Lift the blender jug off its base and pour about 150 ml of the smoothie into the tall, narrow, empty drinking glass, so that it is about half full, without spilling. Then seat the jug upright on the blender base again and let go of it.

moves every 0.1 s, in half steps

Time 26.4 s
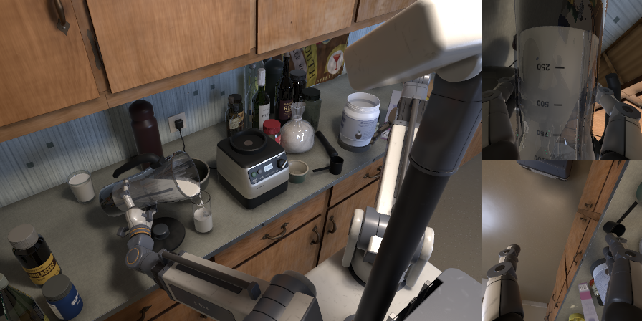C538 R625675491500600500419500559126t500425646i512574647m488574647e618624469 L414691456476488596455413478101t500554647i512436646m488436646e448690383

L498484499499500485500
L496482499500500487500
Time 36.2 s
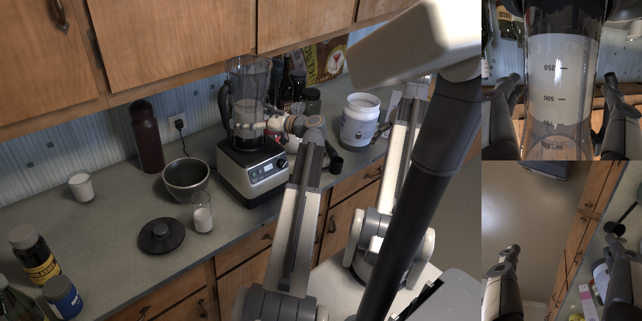C538 R626675491500600500419500559126t500425646i512574647m488574647e618624469 L508656508425520563436500423126t500572645i512430646m488429646e545647447

L545496459
L556492450
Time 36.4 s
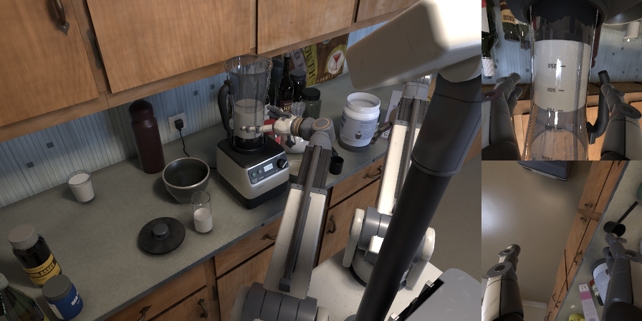C538 R626675491500600500419500559126t500425646i512574647m488574647e618624469 L513656504425520563436500423126t500572645i512430646m488429646e549647443

L563490444
L563488442
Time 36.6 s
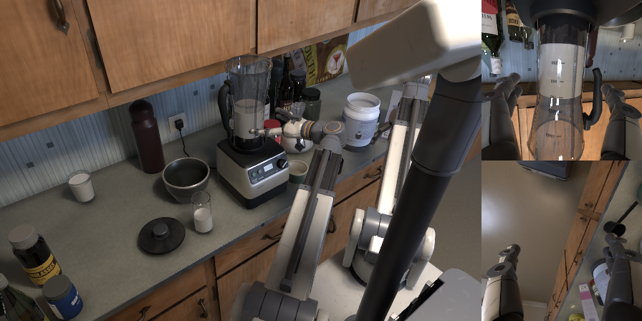C538 R626675491500600500419500559126t500425646i512574647m488574647e618624469 L520655498425520563436500424126t500572645i512430646m488429646e555646438

L559488447501500498500
L550490454
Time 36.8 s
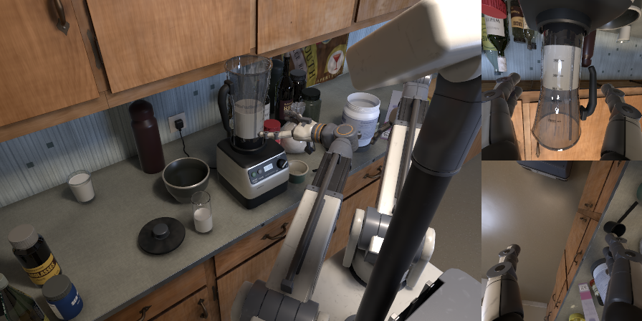C538 R626675491500600500419500559126t500425646i512574647m488574647e618624469 L527654492425520563435500424126t500572645i512430646m488429646e560645433

L539492463
L527492473
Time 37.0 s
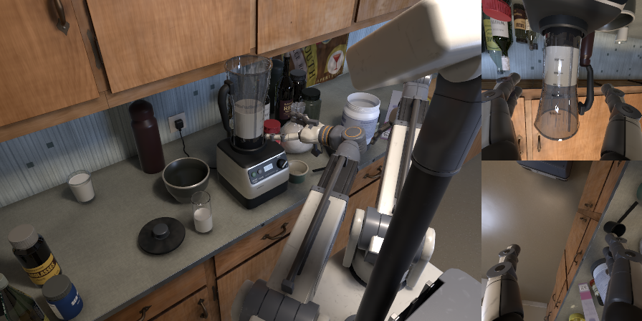C538 R626675491500600500419500559126t500425646i512574647m488574647e618624469 L531653489425520563435500424126t500572645i512430646m488429646e563645429

L516494485501498498500
hold
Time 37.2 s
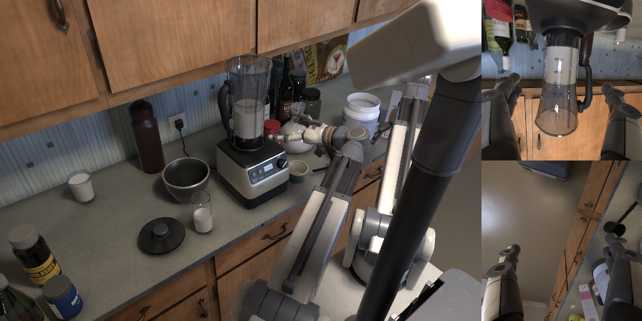C538 R626675491500600500419500559126t500425646i512574647m488574647e618624469 L532653488425520563436501423126t500572645i512430646m488429646e565644428

L501498498
hold
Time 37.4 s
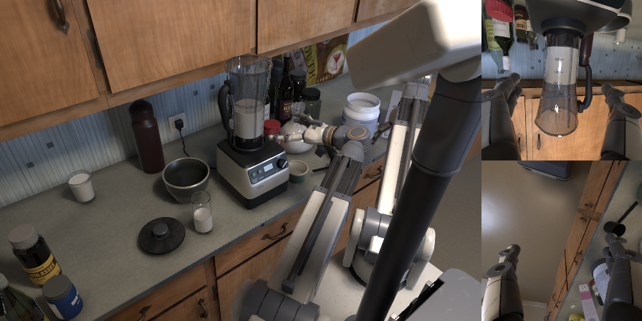C538 R626675491500600500419500559126t500425646i512574647m488574647e618624469 L532653488425521563436501423126t500572645i512430646m488429646e566644428

hold
hold
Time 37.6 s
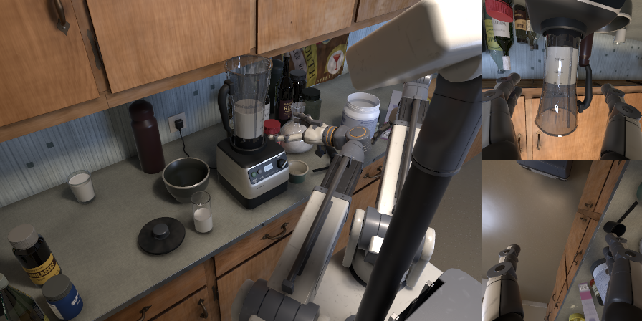C538 R626675491500600500419500559126t500425646i512574647m488574647e618624469 L532653488425521563436501423126t500572645i512430646m488429646e566644428

hold
L496500499
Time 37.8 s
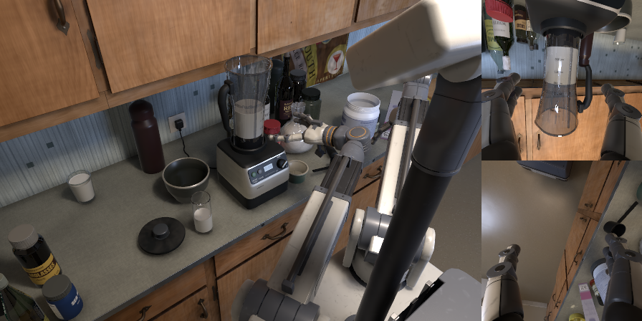C538 R626675491500600500419500559126t500425646i512574647m488574647e618624469 L532653488425520563436501423126t500572645i512430646m488429646e566644428

hold
hold
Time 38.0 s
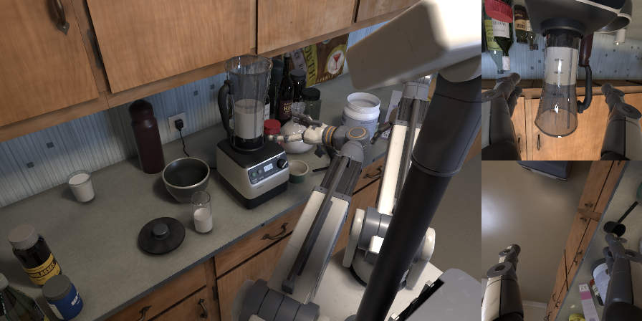C538 R626675491500600500419500559126t500425646i512574647m488574647e618624469 L532653488425520563436501423126t500572645i512430646m488429646e565644428

hold
hold
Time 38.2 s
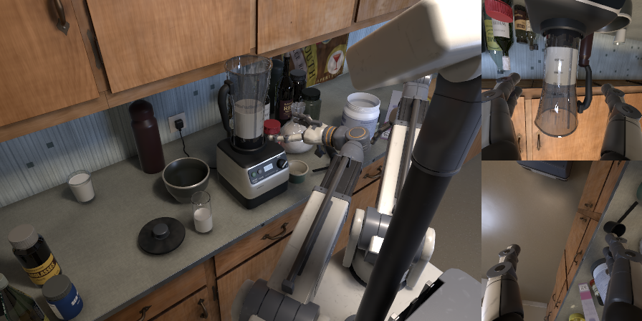C538 R626675491500600500419500559126t500425646i512574647m488574647e618624469 L532653488425520563436501423126t500572645i512430646m488429646e565644428

hold
hold
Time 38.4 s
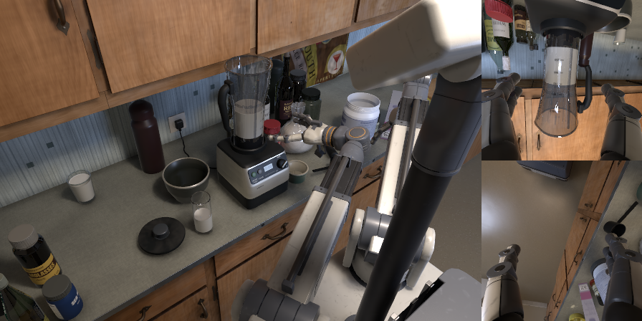C538 R626675491500600500419500559126t500425646i512574647m488574647e618624469 L532653488425521563436501423126t500572645i512430646m488429646e565644428

hold
hold
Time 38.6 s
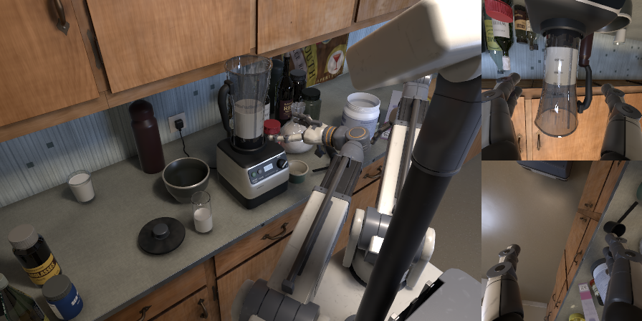C538 R626675491500600500419500559126t500425646i512574647m488574647e618624469 L532653488425521563436501423126t500572645i512430646m488429646e565644428

hold
hold
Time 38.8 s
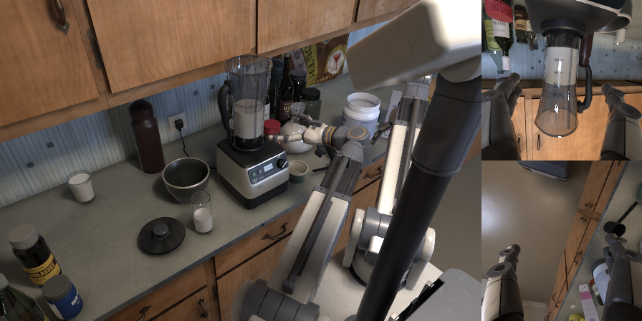C538 R626675491500600500419500559126t500425646i512574647m488574647e618624469 L532653488425520563436501423126t500572645i512430646m488429646e565644428

hold
hold
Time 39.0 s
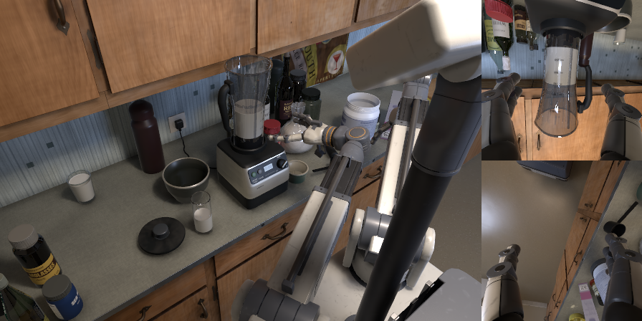C538 R626675491500600500419500559126t500425646i512574647m488574647e618624469 L532653488425521563436501423126t500572645i512430646m488429646e565644428

hold
hold
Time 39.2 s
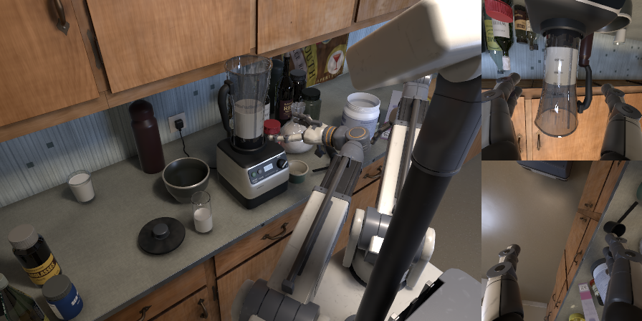C538 R626675491500600500419500559126t500425646i512574647m488574647e618624469 L532653488425520563436501423126t500572645i512430646m488429646e565644428

done
